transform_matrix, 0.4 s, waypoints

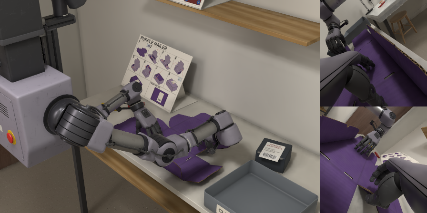R 658 -157 808, 22 31 -93, 2 95 32, 31, tips 15 24 125, 23 70 125, 5 70 125, -13 70 122, -33 71 109. L 559 96 776, 1 -3 -100, 0 100 -3, 94, tips 15 7 124, 25 -101 125, 5 -102 125, -16 -101 122, -39 -97 106. Base. Camera -499 -1139 1872, 59 64 -50, 73 -69 -2
right matrix: -0.974 0.021 0.224 0.658 0.091 0.948 0.306 -0.157 -0.206 0.318 -0.925 0.808; gripper: 0.031; thumb: 0.015 0.024 0.125; index: 0.023 0.070 0.125; middle: 0.005 0.070 0.125; ring: -0.013 0.070 0.122; little: -0.033 0.071 0.109
left matrix: -1.000 0.005 0.013 0.559 0.004 1.000 -0.028 0.096 -0.013 -0.028 -1.000 0.776; gripper: 0.094; thumb: 0.015 0.007 0.124; index: 0.025 -0.101 0.125; middle: 0.005 -0.102 0.125; ring: -0.016 -0.101 0.122; little: -0.039 -0.097 0.106
base: 0.000 0.000 0.000

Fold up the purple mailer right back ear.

right matrix: -0.976 0.009 0.219 0.658 0.053 0.979 0.198 -0.145 -0.213 0.205 -0.955 0.816; gripper: 0.020; thumb: 0.015 0.025 0.125; index: 0.022 0.061 0.125; middle: 0.005 0.060 0.125; ring: -0.012 0.060 0.122; little: -0.032 0.063 0.109
left matrix: -1.000 0.006 0.004 0.557 0.006 1.000 -0.017 0.096 -0.004 -0.017 -1.000 0.764; gripper: 0.079; thumb: 0.011 0.003 0.125; index: 0.025 -0.100 0.125; middle: 0.005 -0.101 0.127; ring: -0.015 -0.101 0.122; little: -0.039 -0.098 0.105
